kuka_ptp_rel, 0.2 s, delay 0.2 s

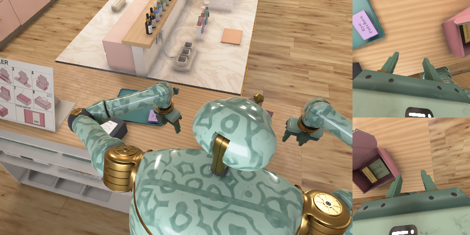R joints 83 58 -74 120 112 -106 93, 461 -242 161, 17 8 -98, 2 -100 -8, 50. L joints 67 57 -63 121 108 -108 68, 438 232 115, 11 -12 -99, -44 -90 6, 64. Torso joints 299. Base. Camera -229 -1 1007, 61 19 -76, 28 -96 -2

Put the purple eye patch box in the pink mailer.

L: PTP_REL {A1 2.46, A2 -2.73, A3 -0.98, A4 -12.90, A5 1.12, A6 -2.02, A7 1.91}
